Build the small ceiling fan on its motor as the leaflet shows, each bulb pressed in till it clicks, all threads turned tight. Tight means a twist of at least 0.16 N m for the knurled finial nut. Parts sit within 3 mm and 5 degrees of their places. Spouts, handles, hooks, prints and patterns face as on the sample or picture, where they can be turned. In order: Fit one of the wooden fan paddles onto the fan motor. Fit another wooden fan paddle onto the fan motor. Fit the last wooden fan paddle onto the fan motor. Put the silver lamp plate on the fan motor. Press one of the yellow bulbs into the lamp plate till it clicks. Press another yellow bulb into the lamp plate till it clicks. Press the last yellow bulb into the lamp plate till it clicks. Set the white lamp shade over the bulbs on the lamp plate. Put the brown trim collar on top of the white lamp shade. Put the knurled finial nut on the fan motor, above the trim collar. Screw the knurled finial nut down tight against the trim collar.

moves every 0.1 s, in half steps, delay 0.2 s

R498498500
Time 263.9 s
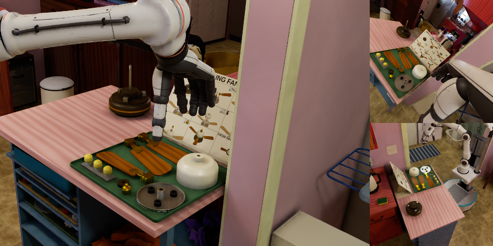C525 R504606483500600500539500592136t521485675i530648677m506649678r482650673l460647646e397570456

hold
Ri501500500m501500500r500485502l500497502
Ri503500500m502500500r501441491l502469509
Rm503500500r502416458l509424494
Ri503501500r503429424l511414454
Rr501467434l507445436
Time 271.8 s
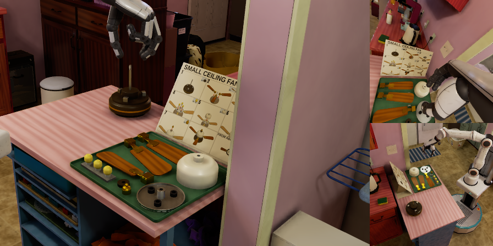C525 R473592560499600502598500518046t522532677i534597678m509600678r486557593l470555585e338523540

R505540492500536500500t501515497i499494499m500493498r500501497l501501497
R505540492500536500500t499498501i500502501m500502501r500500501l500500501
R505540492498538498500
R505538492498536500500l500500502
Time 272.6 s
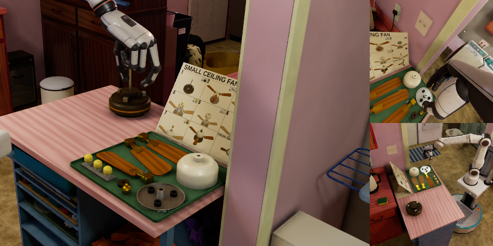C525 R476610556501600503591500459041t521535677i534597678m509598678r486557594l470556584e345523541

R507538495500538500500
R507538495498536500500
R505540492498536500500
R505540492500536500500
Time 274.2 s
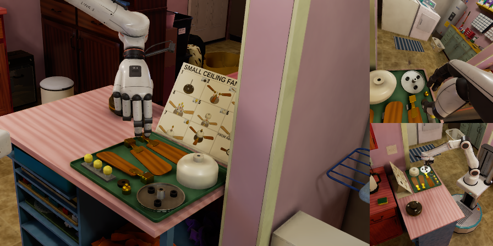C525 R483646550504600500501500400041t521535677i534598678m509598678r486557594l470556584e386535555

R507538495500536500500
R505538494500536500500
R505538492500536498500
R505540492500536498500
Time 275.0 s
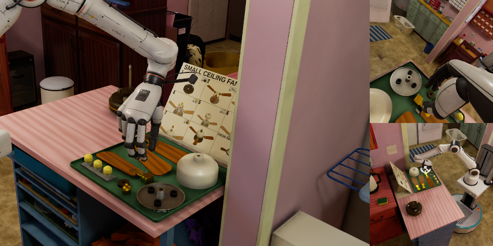C525 R486663547505600497450500413041t521535677i534598678m509598678r486557594l470556584e405549558

R502524496500522498500
R500516498500514498500
hold
R498500498502502500500
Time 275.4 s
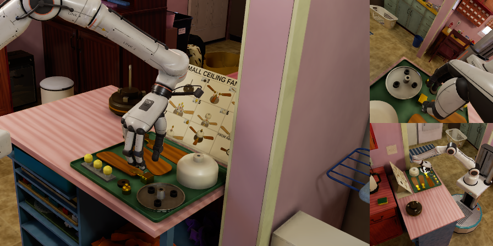C525 R487670546504600496432500426041t521535677i534598678m509598678r486557594l470556584e413558557

hold
hold
hold
hold
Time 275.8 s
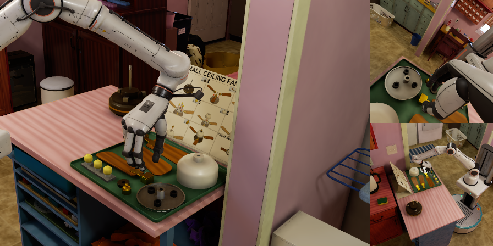C525 R487670546504600497432500427041t521535677i534598678m509598678r486557594l470556584e413558557

hold
R496496500
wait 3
R498514500
R500532502
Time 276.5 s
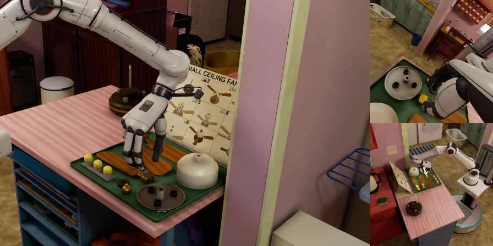C525 R486670546504600497432500427041t521535677i534598678m509598678r486557594l470556584e413558557

R500544502
R500546502
R496540500
R498526500500500498500
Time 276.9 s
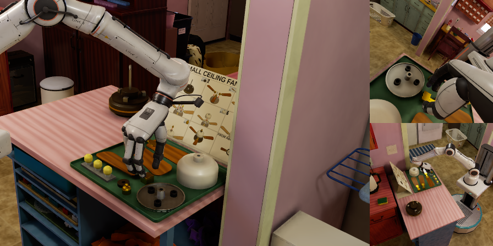C525 R487679546504600496432500427041t521535677i534598678m509598678r486557594l470556584e416562557

R498510500
hold
hold
Rt501504500i500497500m500496500
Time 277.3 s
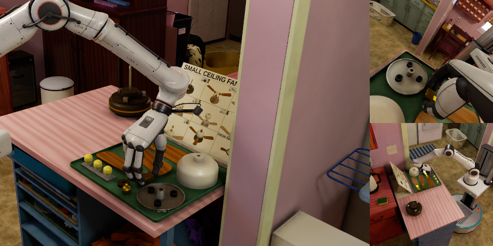C525 R487683546504600496432500427041t521535677i534598678m509598678r486557594l470556584e417564558

Rt501510500i500491500m500491500
Rt500508500m500492500
Rt501510498i499495499m500495498r500500498l500500499
Rt502523493i499491497m500490495r500500496l500500496
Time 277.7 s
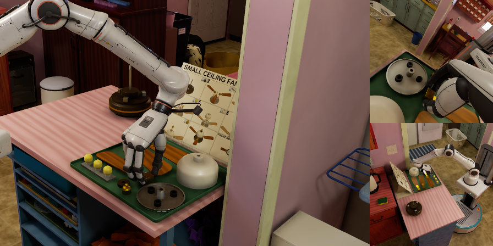C525 R487683546504600496432500427030t522541677i534592678m509592679r486557594l470556584e417564558

Rt504537486i498484494m499483492l501501496
Rt504538485i498481494m499481492r500500496l501501496
Rt504538485i497480494m499480492r499500496l501501497
Rr499500496l501501497
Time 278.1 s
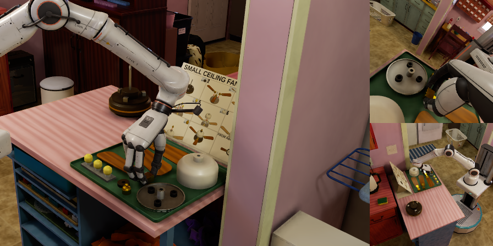C525 R487683546504600496432500427025t522545676i534591678m508591678r486557590l470557580e417564558

Ri497480493r500501496l500501497
Rr500501496l500501497
R498496500
R498484500m499481492r500501496l500501497
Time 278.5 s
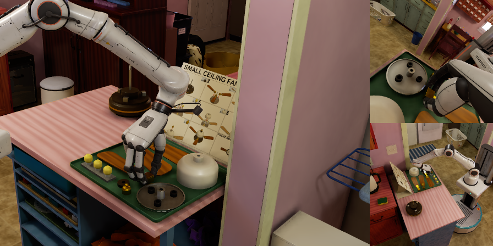C525 R487683546504600496432500427025t522545676i534591678m509590678r486558585l470558577e417564558

R498470500
R498452500t503537486i497481494r500501497l500501497
R496440502r499502498
R495432508
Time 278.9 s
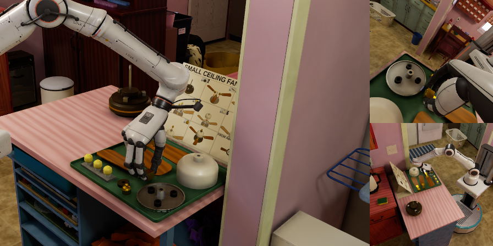C525 R487677546505600496432500427025t522544676i534590678m509590678r486559581l469559573e415561557

R493434513
R495448512
R495464510t503535486i498482494m499482492r500501500
R498484504
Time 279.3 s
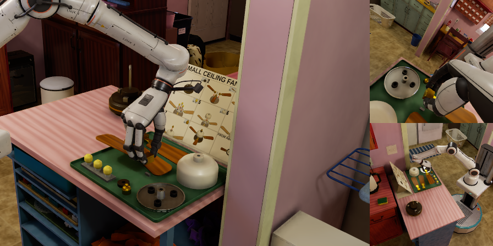C525 R486664548505600496432501427025t522545676i533591678m509590678r486560579l469560572e411556557

hold
hold
hold
R496498500t504536486i497481494m500481492
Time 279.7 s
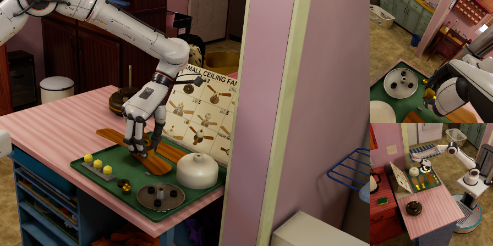C525 R486661549505600496432500427025t522545676i534591678m508591678r486561580l469560572e410555557

hold
R495498506500498500500
R492498517500492500500
R488496535500482500500
R485494551500474500500
R482496560500468500500
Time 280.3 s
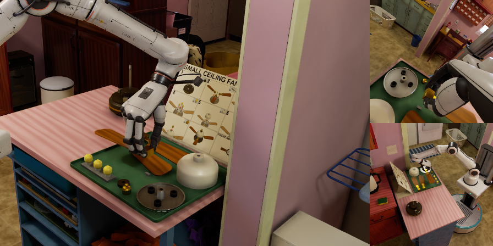C525 R486661551504600496434500425025t522545676i533591678m509591678r486561580l469560572e409554558

R479496564500466500500
R479496566500466500500
R479496568500464500500
R479496566500464502500
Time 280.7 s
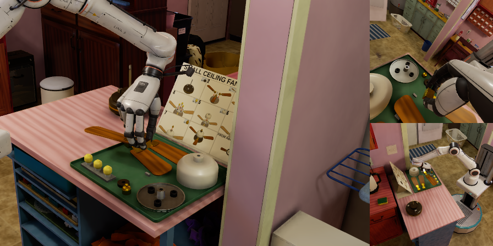C525 R482661564505600497453500412025t522545676i533591678m509591678r486561580l469560572e404550564

R479494566500464502500
R481494566500466500500
R479496566502466500500
R479496568502464500500
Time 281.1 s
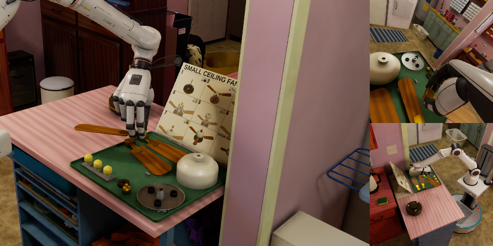C525 R478660581505600498482499402025t522545676i533591678m509591678r486561580l469560572e396547572

R479494568500464500500
R481496566500466500500
R481496566502466500500
R481494566502464500500
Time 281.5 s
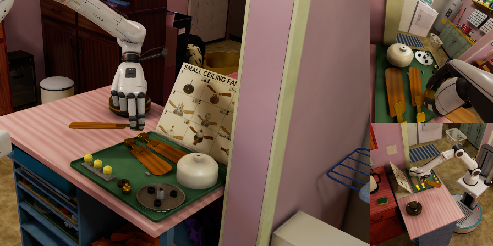C525 R474660595505600499506498400025t522545676i533591678m509591678r486561580l469560572e391545576

R479494566502464500500
R479496566500464500500
R481496564500464500500
R481496566502464500500
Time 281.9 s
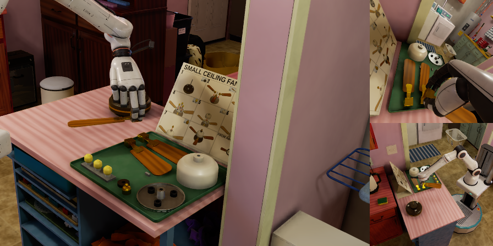C525 R470659612505600500536498407025t522545676i533591678m509591678r486561580l469560572e384543580

R481494566502466500500
R481494566502466500500
R481494566502464500500
R481496566502464500500
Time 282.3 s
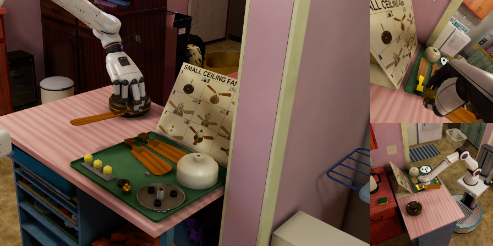C525 R467659625505600501557498418025t522545676i533591678m509591678r486561580l469560572e381543583

R481496564502464500500
R481496566500464500500
R481494566500464498500
R481494566502466498500
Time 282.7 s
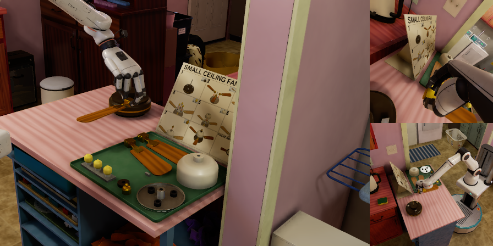C525 R462659643504600502580498440025t522545676i533591678m509591678r486561580l469560572e376543586

R481496564502466500500
R484496563502466500500
R484496561502468500500
R485494551502472500500
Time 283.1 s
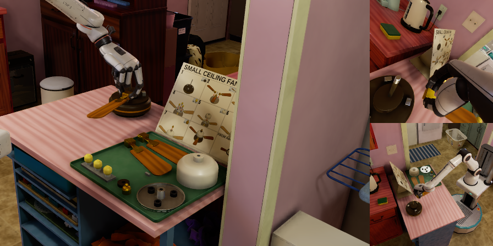C525 R458658658504600502593497463025t522545676i533591678m509591678r486561580l469560572e374543588

R491496531502482500500t503535487i498482494
R496498516502490500500
R499498506
hold
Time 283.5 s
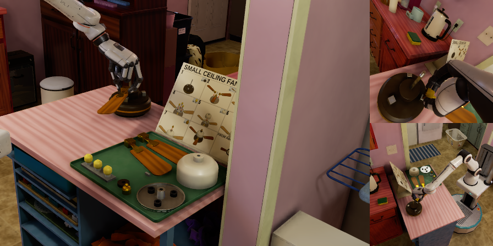C525 R456658668503600503598498480025t522545676i534591678m510591678r486561580l469560572e373544590

hold
hold
hold
hold
R500498496
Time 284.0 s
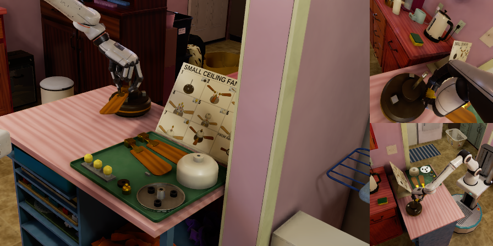C525 R456658669503600504598498481025t522545676i534590678m510591678r486561580l469560572e373544590

hold
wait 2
R498510496
R498522496498502502500
R500528496t504534487
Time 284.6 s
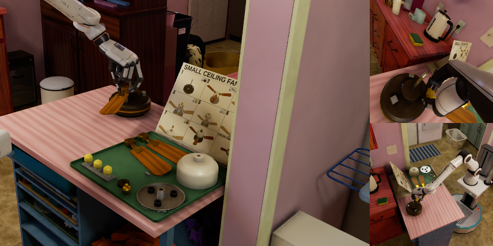C525 R456658668503600504598498481025t522545676i534590678m510591678r486561580l469560572e373544590

R500522498500500500500
R500520498
R498516498
R498516498
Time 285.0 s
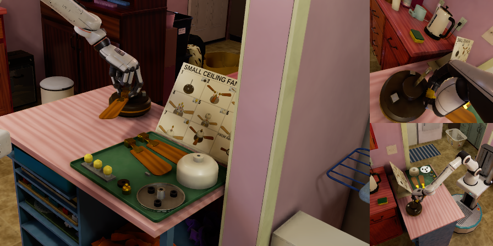C525 R456664668502600503598498481025t522544676i534590678m510591678r486561580l469560572e375546592

R500512500
R500508498
hold
R498500498
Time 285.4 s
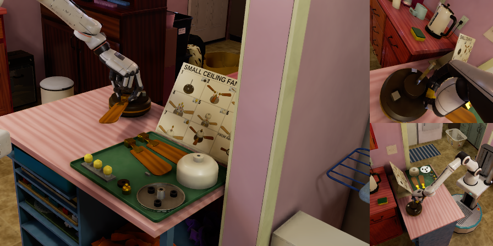C525 R456667668502600503598498481025t522544676i534590678m510591678r486561580l469560572e375547593

hold
Rt503527491i498486496m498486494
Rt501509498i499495499m499495499
Rt500499500i500501500m501500500
Rt500499500i500501500m501501500
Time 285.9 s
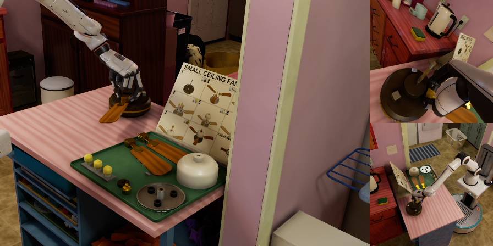C525 R456667668502600503598498481025t522544676i534590678m509591678r486561580l469560572e375547593

Rt500499500i500502500m501502500
Rt500498500i500502500m500502500
Rt500494500i500505500m500505500r500499502l500499502
Rt500494500r500496505
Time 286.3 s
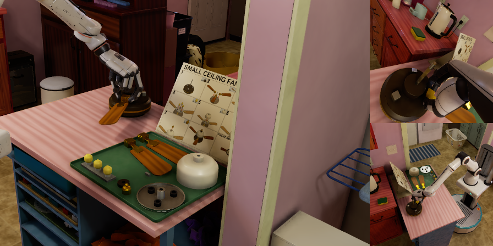C525 R456668668502600503598498481030t522542677i534593678m510593678r486561580l469560572e375547593

Rt500496500i500502500m499502500r500497508l501497507
Rr500499506l501498504
Ri499499500r500500504l501498508
Rr500500503
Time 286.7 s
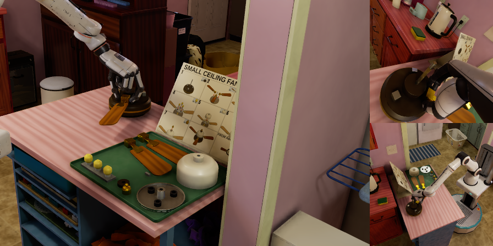C525 R456668668502600503598498481040t522536677i534597678m509597678r486557586l469557577e375547593

Rr500500503l501499506
Rr500500503
Rr500500503
R500496498t500499500i500502500m500502500r500500503
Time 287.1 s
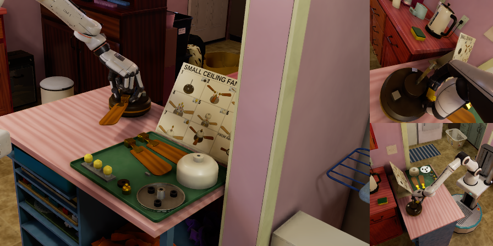C525 R456668668502600503598498481039t522536677i533596678m509597678r486557590l470555584e375547593

R500480498
R500462496500502500500
R501450488498512500500
R502454478496522502500
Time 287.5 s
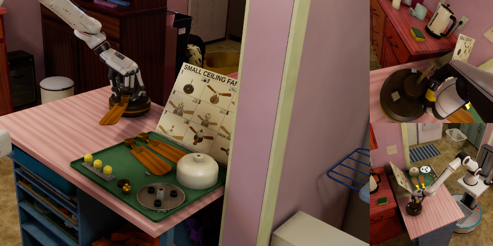C525 R456665668502600503598498481041t522535677i533598678m509598678r486557594l470555585e375547593

R505472470496532502500
R508490465496536502500
R508498463494536503500
R508500463494538503500
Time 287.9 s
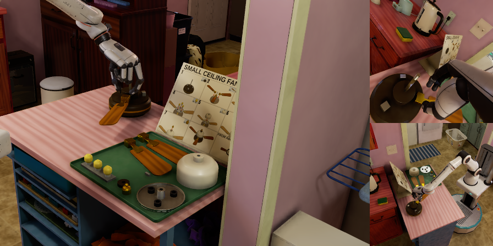C525 R457657662502600500591498459042t522535677i533598678m509598678r486557594l470555585e375546592

R508500463494538503500
R508500461494538503500
R508498461495538506500
R508498463495536506500
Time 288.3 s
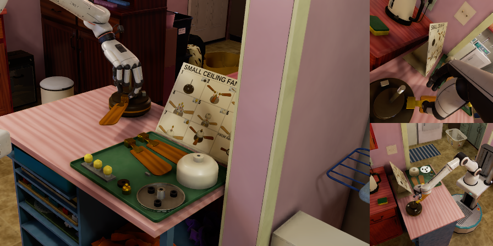C525 R459657654499600497576499435042t522535677i533598678m509598678r486557594l470555585e379550594

R508498463495536506500
R508500463495536506500
R508500461495536506500
R508498461495536506500
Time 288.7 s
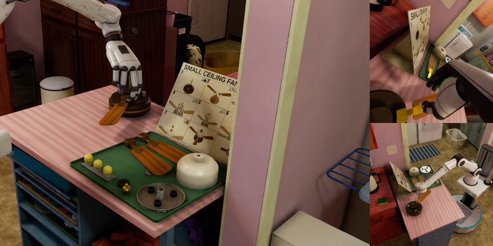C525 R460657646494600495555499416042t522535677i533598678m509598678r486557594l470555585e384555596

R508498463497538506500
R508498463497538506500
R508500461497536506500
R508498461497536506500
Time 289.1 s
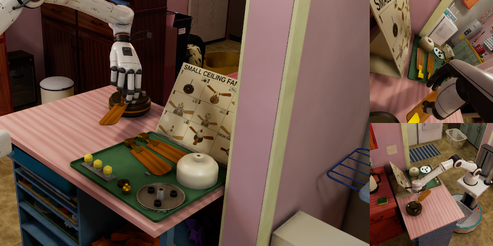C525 R462657638489599496529499404042t522535677i533598678m509598678r486557594l470555585e390559596

R508498461499536506500
R508498461499536506500
R506500460499536506500
R506498462501536506500
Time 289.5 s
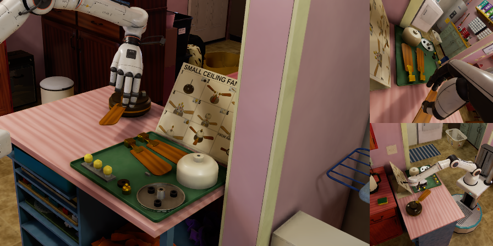C525 R463657630485599499505500400042t522535677i533598678m509598678r486557594l470555585e395562594

R506498460501536506500
R506498458501536506500
R506498460501536506500
R506496460501536506500
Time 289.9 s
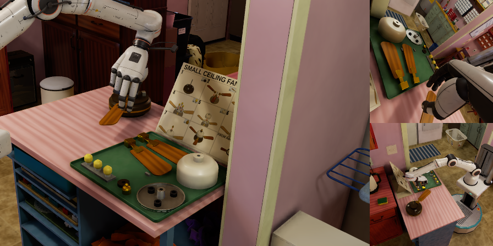C525 R465657621481598505473500404042t522535677i533598678m509598678r486557594l470555585e403565589

R506498460501536506500
R506498460503536506500
R504498458504536504500
R504498458504538504500
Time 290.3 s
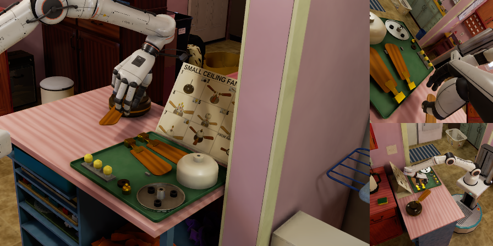C525 R466656614479597512450500413042t522535677i533598678m509598678r486557594l470555585e407566584

R504502460504536504500
R504514462504534504500
R501542466504530502500
R501566474504522502500
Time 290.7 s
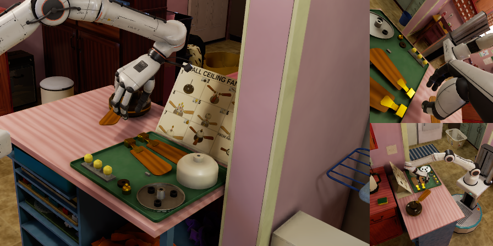C525 R468657606481596520428500431042t522535677i533598678m509598678r486557594l470555585e411565576

R499560486
R498540496500504500500
R498518500
hold
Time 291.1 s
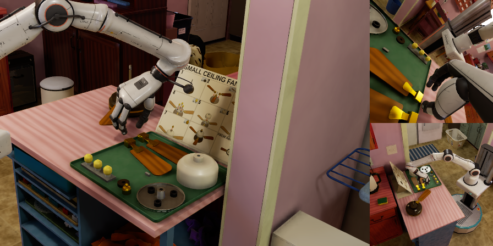C525 R468671602482595524419499442042t522535677i533598678m509598678r486557594l470555585e416569572

hold
hold
hold
hold
R496498500
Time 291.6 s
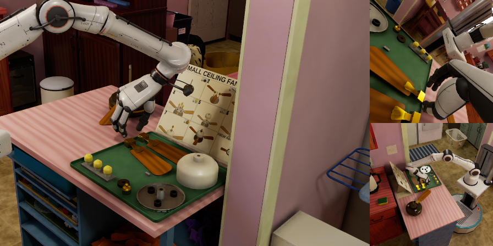C525 R469671602482595524419500442042t522535677i533598678m509598678r486557594l470555585e416569572

hold
R496498500
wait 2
R496512500
R496528500
R494540499502498500500
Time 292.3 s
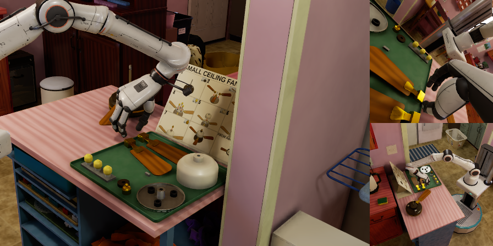C525 R468671602482595524419500442042t522535677i533598678m509598678r486557594l470555585e416569572

R496542498
R498534498500500498500
R498522498
R498510500
